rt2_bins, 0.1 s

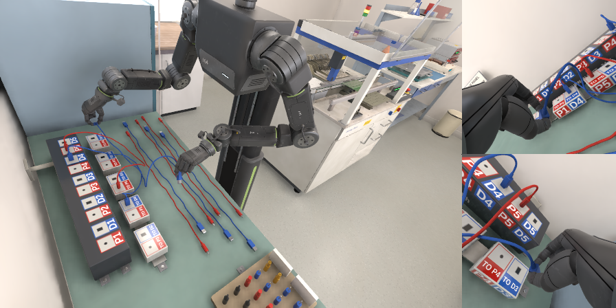R 453 -297 121, -4 -13 -99, 100 -3 -4, 3, tips 12 29 104, 13 52 105, 6 37 54, -9 35 49, -18 34 45. L 298 104 125, 49 5 -87, -86 -13 -49, 3, tips 13 -28 104, 13 -50 105, 5 -37 53, -8 -36 47, -18 -35 43. Base. Camera 611 612 743, -56 -53 -64, -77 61 18

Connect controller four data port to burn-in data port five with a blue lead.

0 133 128 131 138 127 127 255 128 128 128 128 128 128 128 128 128 128 128 128 128 128 128 131 114 133 115 126 121 255 128 128 128 128 128 128 128 128 128 128 128 128 128 128 128 128 128 128
